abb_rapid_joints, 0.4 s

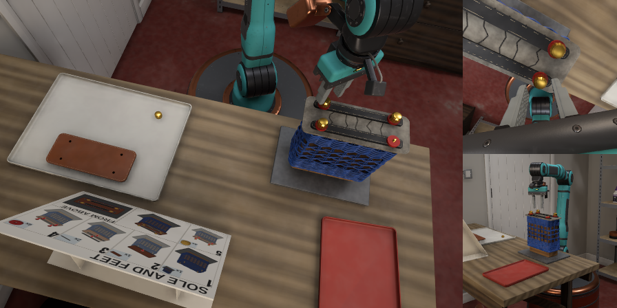R joints -17 -20 106 0 94 168, 428 116 291, 0 0 -100, 49 -87 0, 36. Base. Camera 823 -96 826, -41 2 -91, -6 100 5
MoveAbsJ [-17.5,-19.9,106.1,0.0,93.7,167.8], vmax, fine, tool0;
g_MoveTo 35.6;
Set_base [0.0,0.0,0.0];

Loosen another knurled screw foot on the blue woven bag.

MoveAbsJ [-17.4,-20.1,108.3,0.0,91.7,167.8], vmax, fine, tool0;
Set_base [0.3,0.0,0.0];
